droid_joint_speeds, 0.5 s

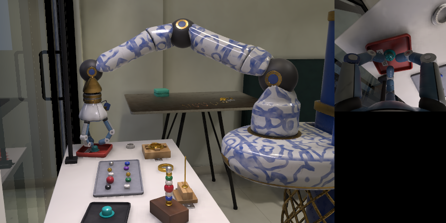R joints 42 63 45 70 -45 64 -114, 613 -184 26, 0 -1 -100, -50 86 0, 26, tips 0 -22 132, 19 10 132, -18 11 132. Torso joints 509. Base. Camera 550 915 385, -16 -96 -22, -99 17 0

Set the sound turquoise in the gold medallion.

[-0.19, -0.23, 0.03, 0.30, 0.07, -0.05, 0.35, 0.81, 0.000, 0.000, 0.000, 0.000, 0.000, 0.000, -0.002, 0.001, 0.001, 0.000, 0.000, 0.000, 0.000]
